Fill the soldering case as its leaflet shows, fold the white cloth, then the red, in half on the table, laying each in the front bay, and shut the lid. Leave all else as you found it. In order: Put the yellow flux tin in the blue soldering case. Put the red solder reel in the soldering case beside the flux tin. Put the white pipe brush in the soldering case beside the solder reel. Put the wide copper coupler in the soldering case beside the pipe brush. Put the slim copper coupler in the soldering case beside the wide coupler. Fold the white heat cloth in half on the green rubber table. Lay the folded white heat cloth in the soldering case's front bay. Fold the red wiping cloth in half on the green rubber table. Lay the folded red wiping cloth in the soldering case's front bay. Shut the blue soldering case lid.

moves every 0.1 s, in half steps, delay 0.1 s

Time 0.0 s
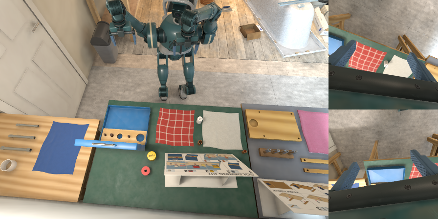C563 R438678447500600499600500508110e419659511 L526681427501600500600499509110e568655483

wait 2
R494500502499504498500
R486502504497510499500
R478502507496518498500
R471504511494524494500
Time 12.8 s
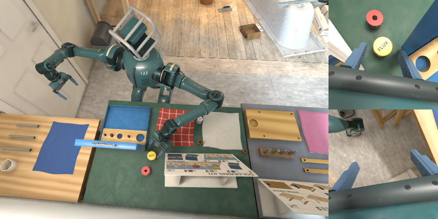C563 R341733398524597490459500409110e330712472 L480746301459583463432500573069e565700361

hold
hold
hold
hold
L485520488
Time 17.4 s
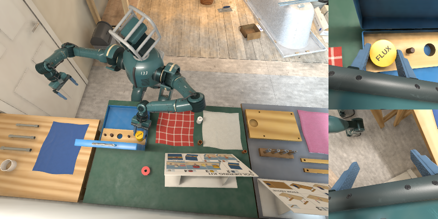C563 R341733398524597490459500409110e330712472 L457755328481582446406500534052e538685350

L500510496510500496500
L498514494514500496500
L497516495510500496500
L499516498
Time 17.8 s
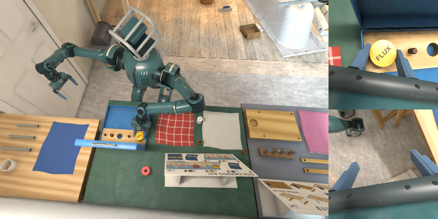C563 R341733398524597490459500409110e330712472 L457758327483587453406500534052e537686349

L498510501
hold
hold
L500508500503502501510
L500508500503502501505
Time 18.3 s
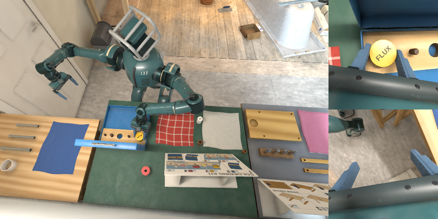C563 R341733398524597490460500409110e330712472 L457759327483586452406501534052e537686349

hold
hold
hold
hold
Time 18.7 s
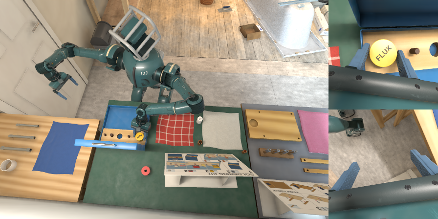C563 R341733398524597490459500409110e330712472 L456760327483587453406500534057e537687348

L501488502
L500468500e506480513
L499452503498500501509
L500448504
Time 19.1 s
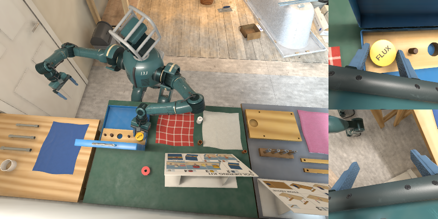C563 R341733398524597490460500409110e330712471 L457755327483587453406500534057e538684351

L516446492500502500500
L542442473500508500500
L561444459500514500500
L564446452500514500500
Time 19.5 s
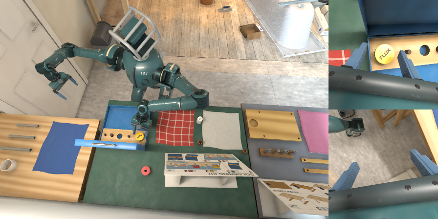C563 R341733398524597490460500409110e330712471 L462743324480586454408500538066e550685356

L564448448499514498500e560524531
L564448443499514498500e549522528
L558450438499514498500e532518520
L548450434499514498500
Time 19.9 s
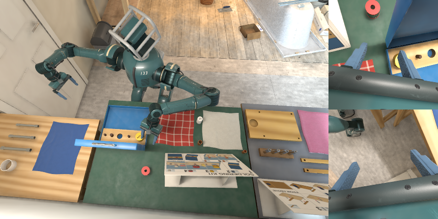C563 R341733398524597490459500409110e330712472 L476731312475586456412500548066e561690362

L533446429499514498500
L518442427502512499500
L503444422502512499500
L488448420500512500500
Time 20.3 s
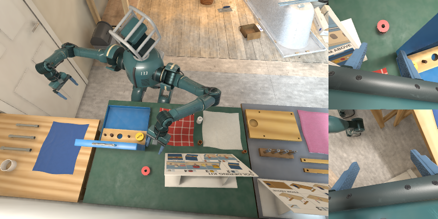C563 R341733398524597490459500409110e330712471 L482719296471587459418500557066e557688359

L476456418498510501500
L467464417497508499500
L458476415496508500500e414480462
L452490417497508502500
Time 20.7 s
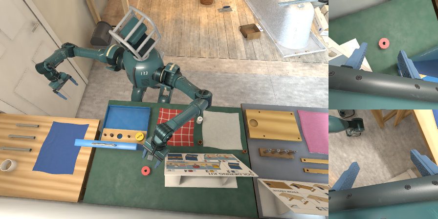C563 R341733398524597490460500409110e330712472 L476709278468587462423500563066e540683351

L452514424498508501500
L452544436497508499500
L461566456499508498500
L475578483501508497500
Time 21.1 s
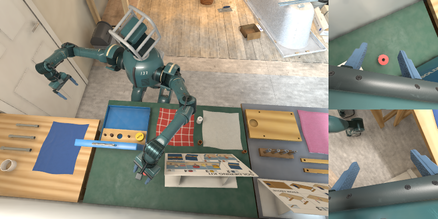C563 R341733398524597490459500409110e330712472 L465715262465586463427500569066e523688344

L487582501501508497500
L496580512501506497500
L498576520502506496500
L503572524502506496500
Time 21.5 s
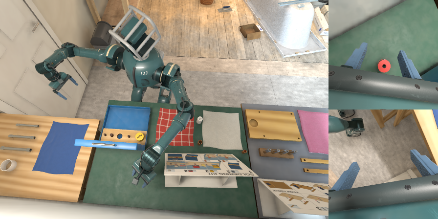C563 R341733398524597490459500409110e330712472 L463732263465587466431501573066e527694342

L505572527503506498500
L507574529503506498500e527516502
L505558523503504498500
L502526511
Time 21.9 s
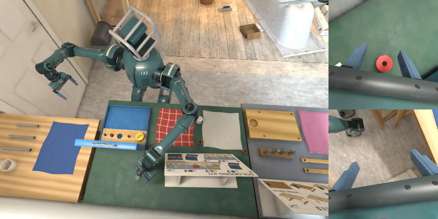C563 R341733398524597490460500409110e330712472 L464748269466589470435500576066e533698343

hold
hold
hold
L501518513501504497500
L502538525502506496497
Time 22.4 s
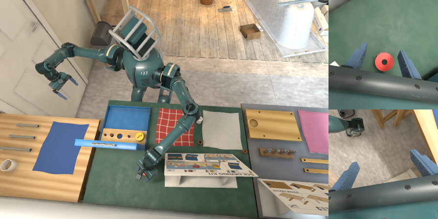C563 R341733398524597490459500409110e330712472 L464750270466589470435500576066e534699343

L503542524503506498500
L505536518503504498500
L506530513
L505526508
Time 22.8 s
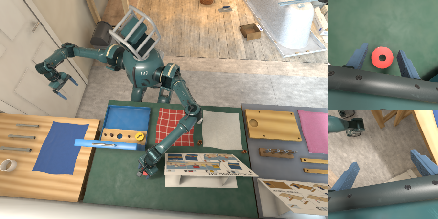C563 R341733398524597490460500409110e330712472 L465759275467591474438500578063e537701343

L505524504
L505522504
L504512502
hold
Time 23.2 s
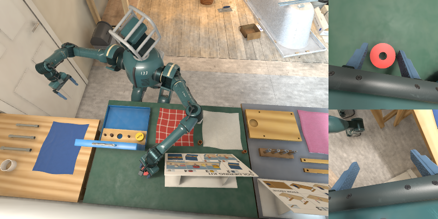C563 R341733398524597490459500409110e330712472 L466764276467591474438500578063e538703343

L500500500
L500500500500500500480
hold
hold
hold
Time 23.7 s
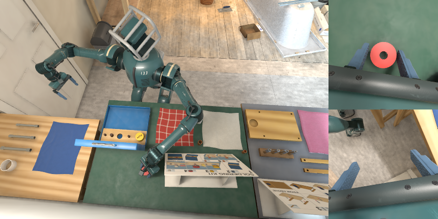C563 R341733398524597490459500409110e330712472 L466764276467591474438500578050e538703343

hold
hold
L500500500500500500492
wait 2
L498476489
L494452480498498501500
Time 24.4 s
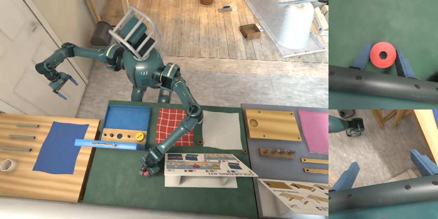C563 R341733398524597490459500409110e330712472 L466762275467591474438500578049e537702343

L491442478497496502500
L494446480497496502500
L494448480497496502500
L495448477497496502500
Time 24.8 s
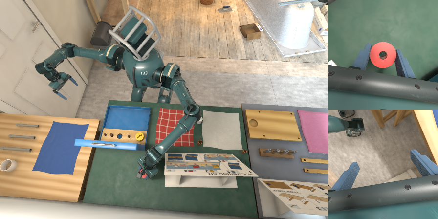C563 R341733398524597490459500409110e330712472 L465751271466590471436501577049e534699343

L493446478497496502500
L495442477497496502500
L497434476497496502500
L497426476496494500500
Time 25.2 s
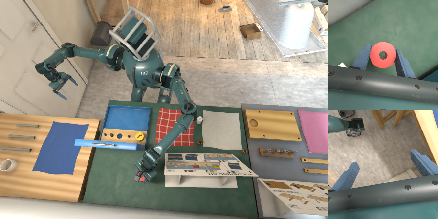C563 R341733398524597490459500409110e330712472 L464738265466588468433501575049e529696342

L501414478494494502500
L504406483495492503500
L514404496498492504500e480460513
L523412514499492503500e502458518
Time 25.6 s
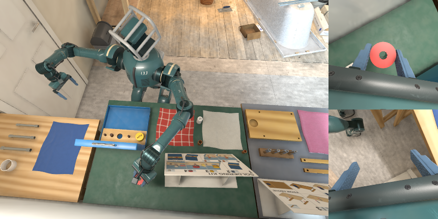C563 R341733398524597490459500409110e330712472 L465718262466587464429502571049e523688344

L536430541500492500500e542464525
L543454565502492499500e575472533
L546480580504492500500e587484537
L541500588504494500500e589498540
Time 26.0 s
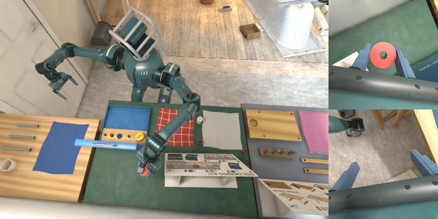C563 R341733398524597490460500409110e330712472 L474708274469587462425502566049e537682351

L532518591504494500500e583508538
L525526593504492500500e572512535
L513532591503492498500e560514531
L500538590503492498500e545514526
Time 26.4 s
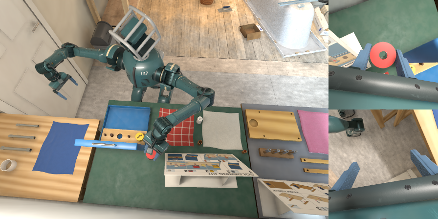C563 R341733398524597490460500409110e330712472 L479713294472588462421501562049e553685359

L485542588503492498500e531510518
L472544584502490499500e516504511
L458544576502490499500e499494503
L448544568503492501500e480484494
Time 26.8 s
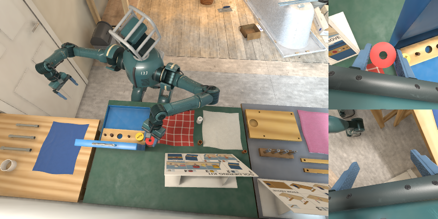C563 R341733398524597490460500409110e330712472 L474722312475589461417501556049e557685361

L434544553503492501500
L427546542503492501500
L423550532502490499500
L423550528502490499500
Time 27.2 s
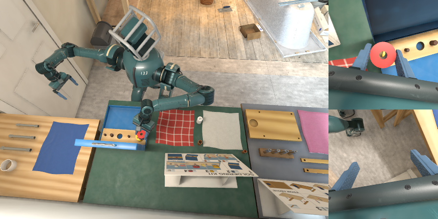C563 R341733398524597490459500409110e330712472 L459733322479590461413501550049e545680356

L423548525503492501500e417478474
L427546520503492501500e418484479
L432544517503492501500e419492480
L439544515503492501500e426498483
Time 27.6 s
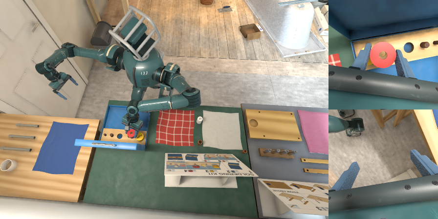C563 R341733398524597490459500409110e330712472 L443744327482591462410500544049e527677351

L463538509
L488532503
L502518499
hold
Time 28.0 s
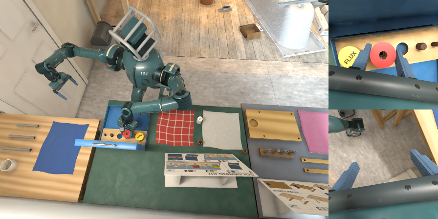C563 R341733398524597490460500409110e330712471 L438751328482591462409500542049e520678349

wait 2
L500498500
hold
L501502502
L501506502
L500510500
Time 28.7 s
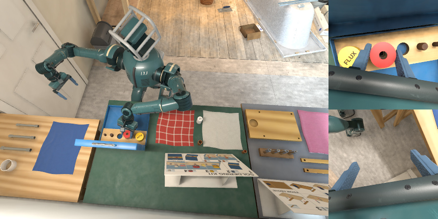C563 R341733398524597490459500409110e330712472 L438752328482591462409500542049e520678349

L500512500
L501512502
L501514502
L500514500
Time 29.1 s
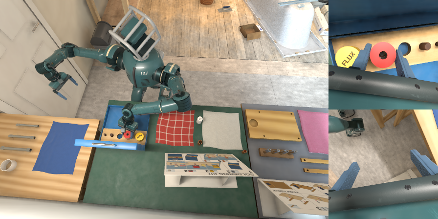C563 R341733398524597490459500409110e330712472 L438755328482591462409500542049e519680348

L500516500
L500516500
L500512500
L500506500
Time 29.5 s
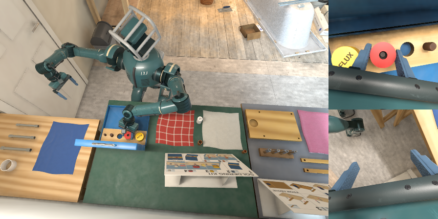C563 R341733398524597490459500409110e330712472 L438758328482591462409500542049e519681347

hold
hold
L501504502500500500510
L501504502500500500507
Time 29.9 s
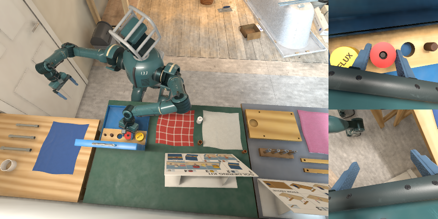C563 R341733398524597490460500409110e330712472 L439759328482591462409500542051e518681347

L500502500
hold
L500488500
L500466500
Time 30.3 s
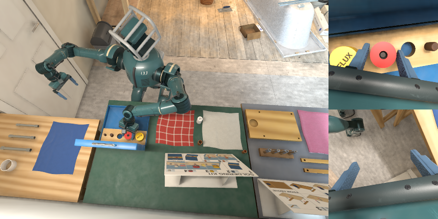C563 R341733398524597490459500409110e330712472 L439758328482591462409500542056e519681347

L507444503500498500505
L520432506500496500500e529470524
L534442509500488500500e532470525
L544468510500476500500e527478521
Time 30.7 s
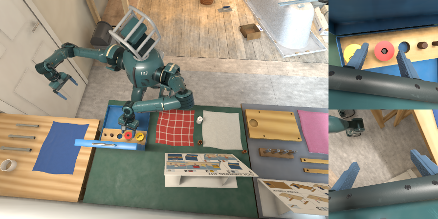C563 R341733398524597490460500409110e330712471 L443745329484591461407500538061e524675351

L553488509499468498500
L561496511499464498500
L566498515499464498500
L569502516499466498500
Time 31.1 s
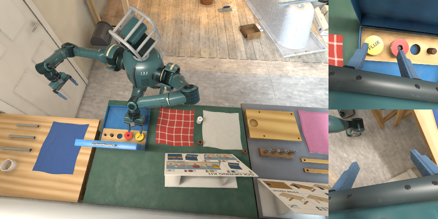C563 R341733398524597490459500409110e330712472 L456744332495590457401501513061e531673355

L569500516499466498500
L569500516499466498500
L569500516499466498500
L570500517499464498500
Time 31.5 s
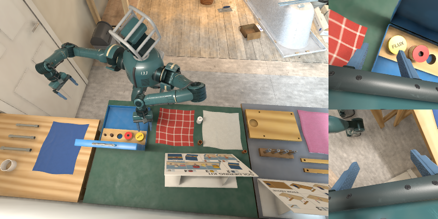C563 R341733398524597490459500409110e330712472 L471743335507590456401502487061e540673358

L570500517499464498500e541518509
L568500518499466498500e544526506
L570500517499466498500e545534504
L569500516499464498500e545532507
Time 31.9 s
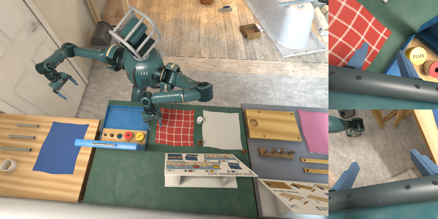C563 R341733398524597490460500409110e330712472 L487743339519589459408502461061e550678360

L569500516501464497500
L568500518501466497500
L568500518499466498500
L569500520499464498500
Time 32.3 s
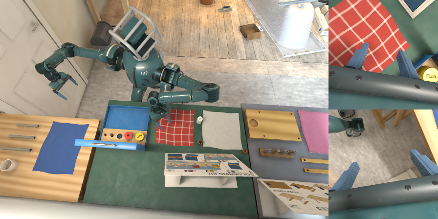C563 R341733398524597490459500409110e330712472 L502743343530588465421502438061e560685364

L568500518499464498500
L567500519499466498500
L567500519499466498500
L566500518499468498500
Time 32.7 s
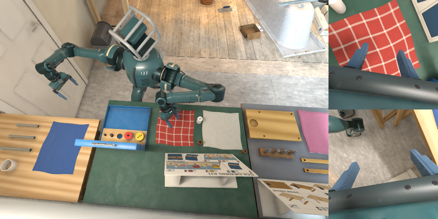C563 R341733398524597490459500409110e330712472 L517743347539588473441502420061e570695370

L560500516501470497500e534528535
L544500513501476497500e526504533
L521498508499486498500e509496518
Le503496505
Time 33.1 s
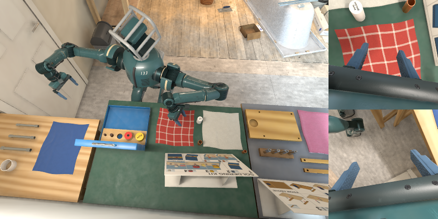C563 R341733398524597490459500409110e330712472 L526743350544588480455502410061e576699376

hold
hold
hold
B499501501
B499503502
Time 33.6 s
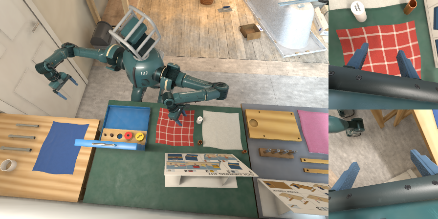C563 R341733398524597490460500409110e330712471 L526743350544587480456502410061e576699376

B499506504
B499509507
B498513510
B498516512
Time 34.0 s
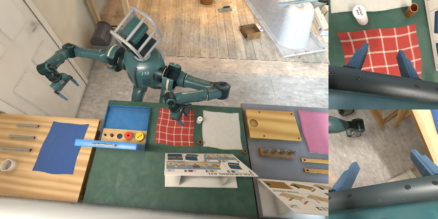C563 R345733395524597490461500408110e333712468 L531743350545587481457502410061e581699377

B497519514
B497521516
B496523518
B496526520
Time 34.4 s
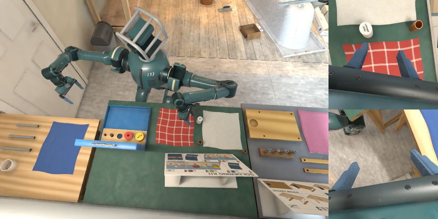C563 R356733388524597491465500406110e341712459 L544743351545587483461502408061e593699381

B496529522
B495531523
B495532525
B495534526
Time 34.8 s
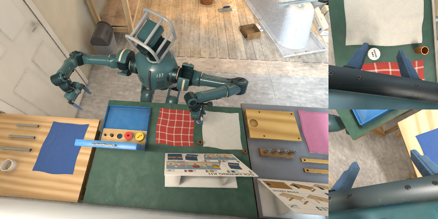C563 R373733377525597493472500404110e354712447 L563743354547587486468502405061e611699387

B494535527
B494536528
B494537529
B494538529
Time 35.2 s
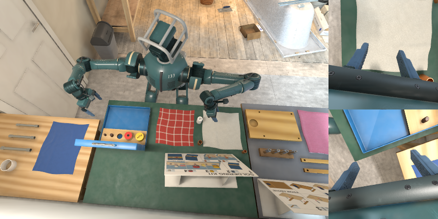C563 R395733366525597495480500402110e370712434 L586743359548587490476502403061e632699396

B494539529
B493539529
B493539530
B494538529
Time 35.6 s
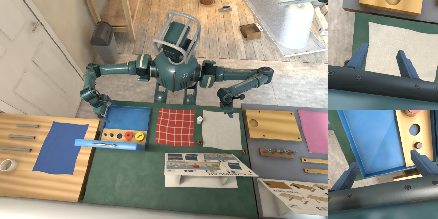C563 R420733356526597497489500401110e389712421 L611743366548587494485502401061e653699407

B494537529
B494536528
B494535527
B495534526
